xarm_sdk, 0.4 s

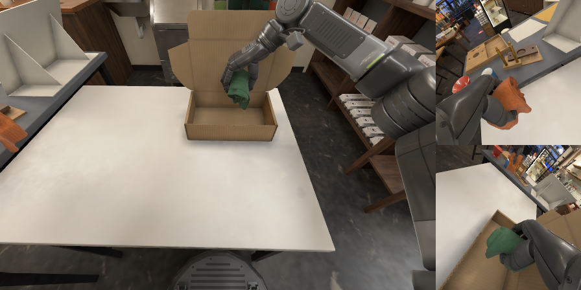R 596 -63 129, 0 1 -100, 1 100 1, 33, tips 15 26 124, 21 75 125, 4 73 126, -12 69 121, -28 71 109. L 428 565 143, 20 -5 -98, -2 -100 5, 30, tips 15 -24 124, 21 -68 126, 4 -69 125, -13 -64 122, -28 -65 109. Base. Head 0 43. Camera 147 2 424, 62 0 -78, 0 -100 0
right.set_servo_cartesian([595.9, -63.1, 128.5, 179.6, -0.1, 179.2])
right.set_gripper_position(288)
right.move_thumb(15.5, 26.4, 123.9)
right.move_index(20.9, 75.2, 125.0)
right.move_middle(4.0, 72.7, 125.5)
right.move_ring(-12.3, 69.4, 121.4)
right.move_little(-27.5, 71.0, 109.2)
left.set_servo_cartesian([427.8, 565.0, 143.1, 177.1, -11.6, -0.8])
left.set_gripper_position(263)
left.move_thumb(15.1, -24.0, 124.0)
left.move_index(21.0, -68.1, 125.7)
left.move_middle(4.2, -69.4, 125.4)
left.move_ring(-12.6, -63.9, 121.8)
left.move_little(-27.6, -65.4, 109.3)
base.move(0.0, 0.0, 0.0)
head.move(0.1, 43.1)

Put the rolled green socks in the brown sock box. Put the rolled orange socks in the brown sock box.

right.set_servo_cartesian([615.3, -78.5, 59.9, 180.1, 0.3, 179.0])
right.set_gripper_position(278)
right.move_thumb(15.4, 27.6, 124.1)
right.move_index(21.0, 75.0, 125.0)
right.move_middle(4.0, 72.5, 125.5)
right.move_ring(-12.3, 69.3, 121.3)
right.move_little(-27.5, 71.6, 109.1)
left.set_servo_cartesian([434.2, 525.8, 143.6, 179.5, -9.7, -18.4])
left.set_gripper_position(253)
left.move_thumb(14.7, -24.9, 123.8)
left.move_index(21.0, -67.3, 125.6)
left.move_middle(4.2, -69.9, 125.6)
left.move_ring(-12.5, -63.4, 121.7)
left.move_little(-27.5, -65.2, 109.3)
base.move(0.0, 0.1, 0.0)
